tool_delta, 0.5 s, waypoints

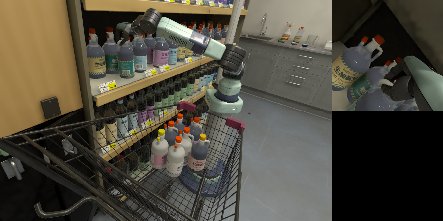R -217 203 985, -31 86 41, -75 -49 45, 0, tips 16 42 123, 20 52 125, 4 59 123, -12 63 121, -27 62 109. Camera 1311, 5 51 86, 100 -9 0

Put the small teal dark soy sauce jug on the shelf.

R502501497501498498500t500519492i499485494m500500499r500498500l505501500
